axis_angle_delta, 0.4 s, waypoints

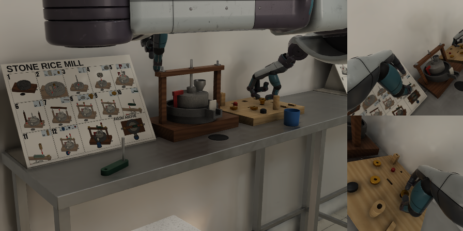R 751 -402 51, 4 1 -100, 93 36 5, 9, tips 24 38 133, 26 78 135, 9 55 82. L 616 244 277, 34 -25 -90, -84 35 -42, 26, tips 22 -26 153, 22 -91 155, 9 -54 93. Base. Camera -373 957 419, 76 -60 -25, -62 -78 0

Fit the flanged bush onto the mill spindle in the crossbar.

right position: 0.4 3.1 9.1; rotation: 0.04 0.05 1.00 0.5; gripper: 0.0; thumb: 0.0 0.5 -0.2; index: 0.1 -0.4 -0.2; middle: 0.0 0.0 -0.3
left position: -0.1 0.0 0.0; gripper: 2.6; thumb: 0.0 0.0 0.0; index: 0.0 0.0 0.0; middle: 0.0 0.0 0.0
base: 0.0 0.0 0.0
